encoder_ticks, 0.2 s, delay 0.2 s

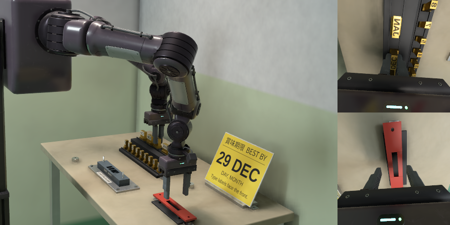R joints 85 53 -125 101 -52 -10 -134, 408 -277 913, 0 1 -100, -100 1 0, 58. L joints 85 15 -124 58 -57 15 47, 583 157 936, -1 -1 -100, -100 1 1, 12. Torso joints 900. Base. Camera -331 -1431 1513, 50 83 -24, 86 -51 5
3019,2652,625,3203,1458,1935,525,58,3019,2221,636,2703,1405,2213,2587,12,900,0,0,2048

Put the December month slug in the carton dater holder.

3018,2652,625,3202,1459,1935,525,58,3055,2288,672,2947,1384,2103,2716,0,901,0,0,2048
